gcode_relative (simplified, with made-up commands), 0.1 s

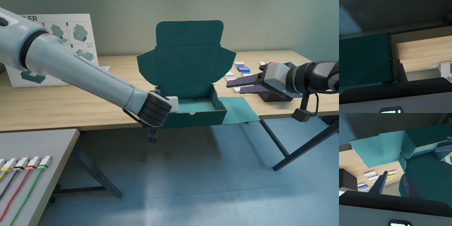R 554 -234 882, 70 37 -61, -7 89 45, 56. L 555 59 802, 78 8 -62, -11 99 0, 9. Base. Head 1 46. Camera 150 2 1160, 70 1 -72, 2 -100 0

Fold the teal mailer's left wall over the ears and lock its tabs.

T1 G91 G1 X-2.6 Y-8.2 Z0.7 A3.7 B1.8 C0.0 S55.8
T2 G91 G1 X0.0 Y0.0 Z0.0 A0.0 B0.0 C0.0 S0.0
